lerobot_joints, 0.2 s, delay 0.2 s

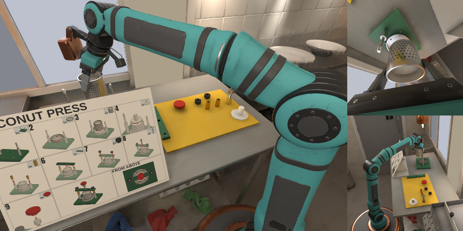R joints -34 5 81 12 71 -27, 642 444 214, 21 37 -90, -86 50 0, 84. Base. Camera 4 398 533, 70 -30 -64, -39 -92 1
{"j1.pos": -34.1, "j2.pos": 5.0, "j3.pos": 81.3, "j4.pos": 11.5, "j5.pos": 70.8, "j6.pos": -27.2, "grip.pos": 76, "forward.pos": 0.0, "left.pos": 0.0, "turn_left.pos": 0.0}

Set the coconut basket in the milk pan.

{"j1.pos": -32.9, "j2.pos": 9.7, "j3.pos": 83.3, "j4.pos": 15.8, "j5.pos": 66.4, "j6.pos": -38.6, "grip.pos": 67, "forward.pos": 0.0, "left.pos": -0.1, "turn_left.pos": 0.0}
